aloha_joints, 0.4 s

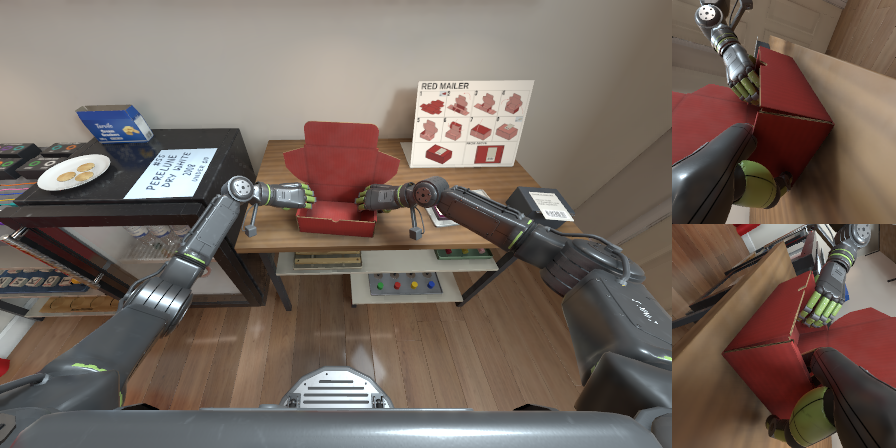R joints 61 38 -73 82 82 -36 -61, 601 -118 847, 52 1 -85, 10 99 7, 44, tips 16 23 124, 21 84 125, 4 82 125, -13 76 122, -27 70 109. L joints 41 22 -30 70 77 -58 -94, 621 112 844, 58 -17 -80, 7 98 -16, 4, tips 14 -49 121, 20 -66 125, 4 -69 124, -12 -71 122, -28 -74 110. Torso joints 412. Base. Head 0 50. Camera 95 -1 1377, 64 0 -77, 0 -100 0
[0.715, 0.384, -0.517, 1.229, 1.338, -1.018, -1.648, 0.04, 0.014, -0.049, 0.121, 0.020, -0.066, 0.125, 0.004, -0.069, 0.124, -0.012, -0.071, 0.122, -0.028, -0.074, 0.110, 1.060, 0.670, -1.277, 1.424, 1.436, -0.620, -1.058, 0.46, 0.016, 0.023, 0.124, 0.021, 0.084, 0.125, 0.004, 0.082, 0.125, -0.013, 0.076, 0.122, -0.027, 0.070, 0.109, 0.412, 0.000, 0.000, 0.000, 0.001, 0.873]

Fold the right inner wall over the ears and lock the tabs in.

[0.689, 0.375, -0.519, 1.204, 1.336, -0.988, -1.705, 0.00, 0.020, -0.077, 0.103, 0.020, -0.045, 0.117, 0.004, -0.064, 0.122, -0.012, -0.065, 0.121, -0.027, -0.072, 0.109, 0.994, 0.714, -1.252, 1.469, 1.414, -0.490, -1.097, 0.41, 0.015, 0.028, 0.124, 0.021, 0.084, 0.125, 0.004, 0.082, 0.125, -0.013, 0.074, 0.122, -0.027, 0.069, 0.109, 0.412, 0.000, 0.000, 0.000, 0.001, 0.873]
